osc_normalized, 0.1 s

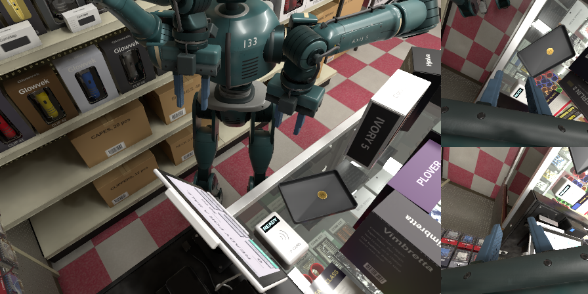R 419 -48 320, 30 -4 -95, 7 100 -2, 43. L 391 168 236, 0 0 -100, 43 90 0, 37. Camera 873 86 753, -61 -10 -79, -12 99 -4

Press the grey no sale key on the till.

[0.086, 0.074, -0.050, -0.006, -0.075, -0.018, 0.87, 0.002, 0.014, -0.087, 0.000, 0.000, -0.106, 0.46]
